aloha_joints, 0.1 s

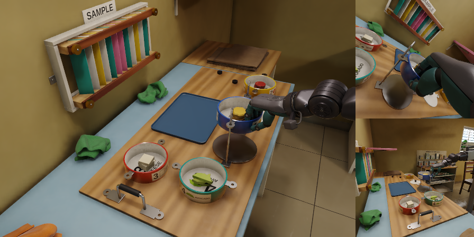R joints 36 81 48 -14 -27 18, 600 -414 156, 22 -21 -95, 68 -67 30, 2, tips 15 40 121, 22 61 122, 4 53 122, -13 54 119, -27 60 108. Torso joints 694. Base. Camera 758 237 640, 7 -81 -58, -100 -7 -2
[0.633, 1.416, 0.048, -0.246, -0.479, 0.311, 0.02, 0.015, 0.040, 0.121, 0.022, 0.061, 0.122, 0.004, 0.053, 0.122, -0.013, 0.054, 0.119, -0.027, 0.060, 0.108, 0.694, 0.000, 0.000, 0.000]

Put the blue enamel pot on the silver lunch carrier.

[0.631, 1.350, 0.053, -0.290, -0.412, 0.358, 0.00, 0.014, 0.056, 0.114, 0.021, 0.055, 0.121, 0.005, 0.051, 0.121, -0.013, 0.054, 0.119, -0.028, 0.059, 0.108, 0.694, 0.000, 0.000, 0.000]
